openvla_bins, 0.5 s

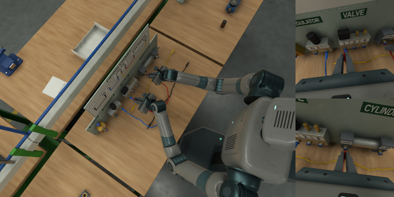R 16 -166 1515, -50 -9 86, 55 -80 23, 10. L -80 10 1430, -55 -15 82, 55 -80 23, 10. Base. Camera 1467, -4 -30 -95

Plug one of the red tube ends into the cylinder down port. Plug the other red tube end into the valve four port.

118 123 130 128 128 128 12 128 128 128 128 128 128 10 128 128 128
